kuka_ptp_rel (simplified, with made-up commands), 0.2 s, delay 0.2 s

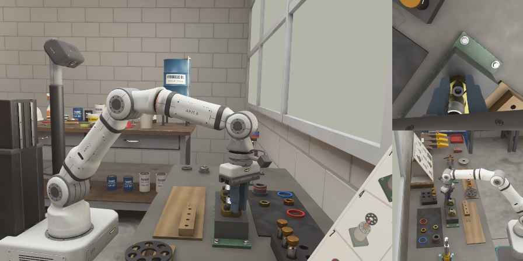R joints 15 35 68 0 78 27, 667 -162 91, 0 0 -100, -67 -74 0, 21. Torso joints 277. Base. Camera 679 -957 397, -16 98 -13, 99 17 2

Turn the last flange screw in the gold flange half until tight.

PTP_REL {A1 -0.01, A2 -0.03, A3 0.03, A4 0.05, A5 0.02, A6 -1.66}
GRIP(10.1)
